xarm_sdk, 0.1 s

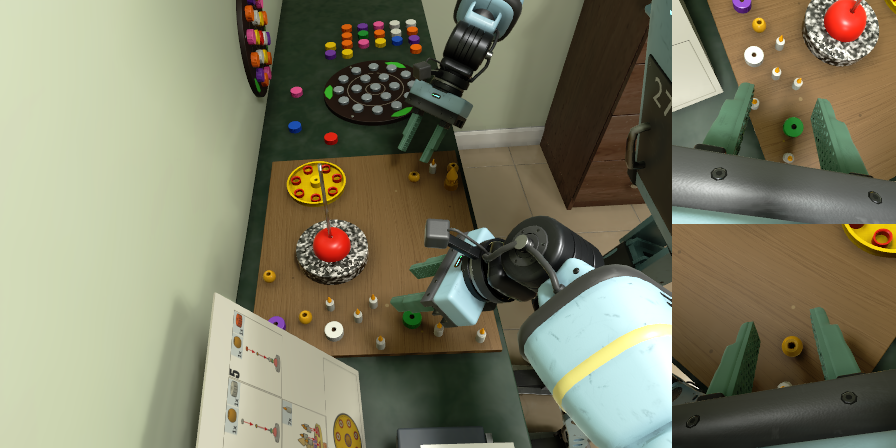R 416 -215 910, 46 50 -73, 74 -67 1, 42. L 453 143 989, 60 -33 -73, -49 -87 -1, 48. Base. Camera 498 485 1535, 8 -64 -77, -100 -3 -8
right.set_servo_cartesian([416.3, -214.6, 910.4, 179.0, -42.8, 48.5])
right.set_gripper_position(328)
left.set_servo_cartesian([452.8, 143.0, 989.4, -179.2, -43.1, -30.0])
left.set_gripper_position(369)
base.move(0.0, 0.0, 0.0)

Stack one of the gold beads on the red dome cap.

right.set_servo_cartesian([410.1, -220.3, 895.5, 179.0, -42.9, 45.7])
left.set_servo_cartesian([452.8, 142.4, 988.2, -179.3, -43.1, -30.0])
base.move(0.0, -0.2, 0.0)
